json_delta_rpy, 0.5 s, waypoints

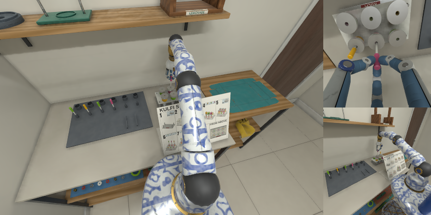R 714 -105 206, 11 0 -99, 63 77 7, 8, tips 0 -12 146, 10 6 146, -11 6 146. Base. Head -14 50. Camera 15 133 763, 62 -15 -77, -23 -97 0

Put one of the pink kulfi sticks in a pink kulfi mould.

{"arm": {"position": {"x": -0.2, "y": 0.2, "z": -40.3}, "rotation": {"roll": 0.0, "pitch": -0.1, "yaw": 0.0}, "grip": 0.00, "thumb": {"thumb_x": 0.0, "thumb_y": 7.6, "thumb_z": -3.8}, "index": {"index_x": -10.7, "index_y": -5.3, "index_z": -6.0}, "middle": {"middle_x": 9.3, "middle_y": -5.8, "middle_z": -5.2}}, "base": {"forward": -0.1, "left": 0.2, "turn_left": 0.0}}
